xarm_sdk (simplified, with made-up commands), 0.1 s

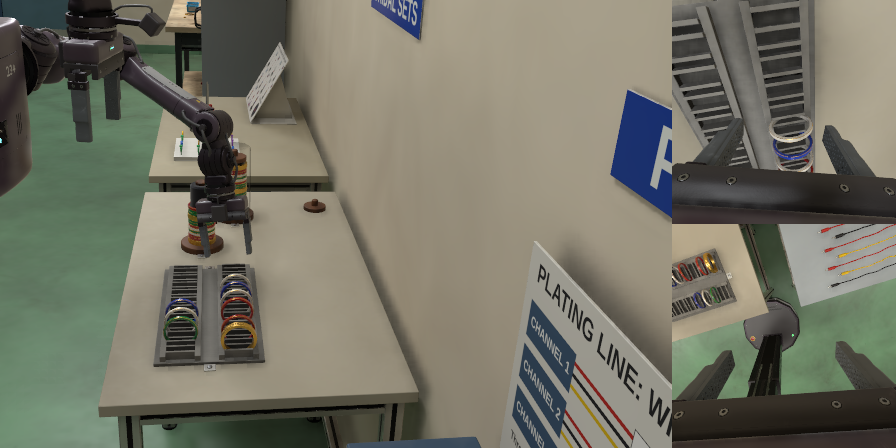R 348 -141 548, 0 0 -100, 0 -100 0, 110. L 432 390 108, 15 -16 -97, 99 1 16, 86. Base. Camera 736 -1193 858, -4 92 -39, 100 6 5
right.set_servo_cartesian([348.0, -141.0, 548.0, 179.9, 0.1, 0.0])
right.set_gripper_position(850)
left.set_servo_cartesian([431.6, 390.4, 107.9, 170.9, 9.4, 88.8])
left.set_gripper_position(664)
base.move(0.0, 0.0, 0.0)

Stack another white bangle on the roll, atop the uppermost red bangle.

right.set_servo_cartesian([348.2, -141.0, 547.9, 180.0, 0.1, 0.0])
left.set_servo_cartesian([445.4, 371.1, 93.9, 174.4, 16.1, 94.2])
base.move(0.1, 0.0, 0.0)
